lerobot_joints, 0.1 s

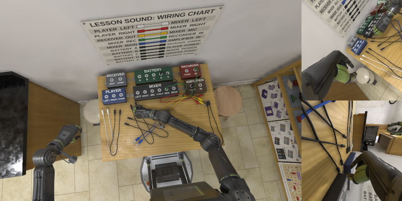R joints 46 4 -63 73 50 -32 -72, 554 167 884, 74 26 -61, -29 95 5, 5, tips 15 32 124, 15 61 125, 6 44 74, -10 40 66, -22 39 60. L joints 35 97 -32 98 111 -59 -25, 418 478 1073, -1 0 -100, -90 43 1, 6, tips 15 -32 124, 15 -61 125, 6 -44 74, -10 -40 66, -21 -39 60. Torso joints 461. Base. Camera 353 104 1965, 21 -3 -98, -14 -99 0
{"right_j1.pos": 46.2, "right_j2.pos": 3.7, "right_j3.pos": -63.4, "right_j4.pos": 73.2, "right_j5.pos": 50.3, "right_j6.pos": -31.7, "right_j7.pos": -72.0, "right_grip.pos": 5, "right_thumb_x.pos": 15.2, "right_thumb_y.pos": 32.2, "right_thumb_z.pos": 123.9, "right_index_x.pos": 15.4, "right_index_y.pos": 61.1, "right_index_z.pos": 125.1, "right_middle_x.pos": 6.3, "right_middle_y.pos": 43.6, "right_middle_z.pos": 74.0, "right_ring_x.pos": -9.9, "right_ring_y.pos": 40.4, "right_ring_z.pos": 66.3, "right_little_x.pos": -21.6, "right_little_y.pos": 39.0, "right_little_z.pos": 59.6, "left_j1.pos": 35.4, "left_j2.pos": 97.3, "left_j3.pos": -31.6, "left_j4.pos": 98.2, "left_j5.pos": 110.9, "left_j6.pos": -59.2, "left_j7.pos": -24.8, "left_grip.pos": 6, "left_thumb_x.pos": 14.6, "left_thumb_y.pos": -31.6, "left_thumb_z.pos": 124.2, "left_index_x.pos": 15.4, "left_index_y.pos": -61.5, "left_index_z.pos": 125.3, "left_middle_x.pos": 6.4, "left_middle_y.pos": -44.0, "left_middle_z.pos": 74.3, "left_ring_x.pos": -9.8, "left_ring_y.pos": -40.4, "left_ring_z.pos": 66.3, "left_little_x.pos": -21.3, "left_little_y.pos": -39.0, "left_little_z.pos": 59.9, "t1.pos": 461.3, "forward.pos": 0.0, "left.pos": 0.0, "turn_left.pos": 0.0}

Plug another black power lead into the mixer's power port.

{"right_j1.pos": 45.7, "right_j2.pos": 3.4, "right_j3.pos": -65.1, "right_j4.pos": 69.6, "right_j5.pos": 54.1, "right_j6.pos": -28.3, "right_j7.pos": -76.3, "right_grip.pos": 6, "right_thumb_x.pos": 15.1, "right_thumb_y.pos": 32.1, "right_thumb_z.pos": 123.9, "right_index_x.pos": 15.2, "right_index_y.pos": 61.7, "right_index_z.pos": 125.2, "right_middle_x.pos": 6.2, "right_middle_y.pos": 43.1, "right_middle_z.pos": 73.7, "right_ring_x.pos": -9.9, "right_ring_y.pos": 40.2, "right_ring_z.pos": 65.7, "right_little_x.pos": -21.4, "right_little_y.pos": 39.0, "right_little_z.pos": 59.7, "left_j1.pos": 35.4, "left_j2.pos": 97.3, "left_j3.pos": -31.6, "left_j4.pos": 98.1, "left_j5.pos": 110.9, "left_j6.pos": -59.2, "left_j7.pos": -24.8, "left_grip.pos": 7, "left_thumb_x.pos": 14.5, "left_thumb_y.pos": -31.4, "left_thumb_z.pos": 124.2, "left_index_x.pos": 14.9, "left_index_y.pos": -62.0, "left_index_z.pos": 125.4, "left_middle_x.pos": 6.4, "left_middle_y.pos": -43.9, "left_middle_z.pos": 74.3, "left_ring_x.pos": -9.8, "left_ring_y.pos": -40.2, "left_ring_z.pos": 66.5, "left_little_x.pos": -21.2, "left_little_y.pos": -39.0, "left_little_z.pos": 60.2, "t1.pos": 461.3, "forward.pos": 0.0, "left.pos": 0.0, "turn_left.pos": 0.0}
